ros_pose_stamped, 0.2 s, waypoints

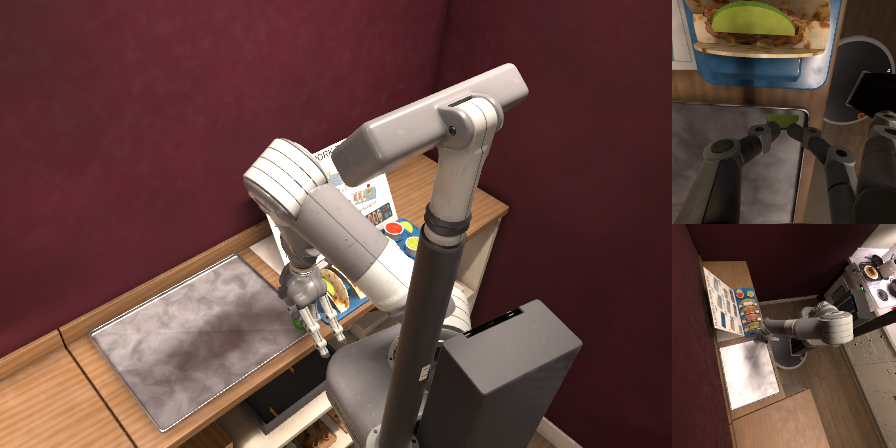R 423 85 919, 2 0 -100, -97 -24 -2, 8, tips 0 -17 176, 30 119 162, 0 14 178, -30 125 157. Base. Camera -422 524 2083, 63 -39 -67, -48 -87 5
pose: {position: {x: 0.4229, y: 0.0850, z: 0.9190}, orientation: {x: -0.787, y: 0.617, z: -0.008, w: 0.008}}
gripper: {position: 0.0078}
thumb: {thumb_x: 0.0000, thumb_y: -0.0168, thumb_z: 0.1758}
index: {index_x: 0.0303, index_y: 0.1185, index_z: 0.1624}
middle: {middle_x: 0.0000, middle_y: 0.0143, middle_z: 0.1775}
ring: {ring_x: -0.0303, ring_y: 0.1249, ring_z: 0.1566}
base: {forward: 0.0000, left: 0.0000, turn_left: 0.000}

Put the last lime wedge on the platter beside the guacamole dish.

pose: {position: {x: 0.4223, y: 0.0850, z: 0.9161}, orientation: {x: -0.787, y: 0.617, z: -0.007, w: 0.008}}
gripper: {position: 0.0082}
thumb: {thumb_x: 0.0000, thumb_y: -0.0171, thumb_z: 0.1758}
index: {index_x: 0.0303, index_y: 0.1212, index_z: 0.1596}
middle: {middle_x: 0.0000, middle_y: 0.0139, middle_z: 0.1777}
ring: {ring_x: -0.0303, ring_y: 0.1244, ring_z: 0.1570}
base: {forward: 0.0002, left: 0.0001, turn_left: 0.000}
